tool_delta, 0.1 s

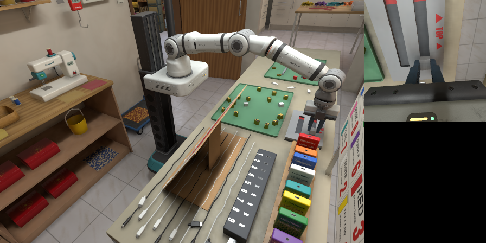R 512 588 678, 0 100 0, 85 -1 -52, 21. Base. Camera 642, -5 59 80, 100 9 0

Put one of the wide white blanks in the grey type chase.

R499500508500500500494 B500500500
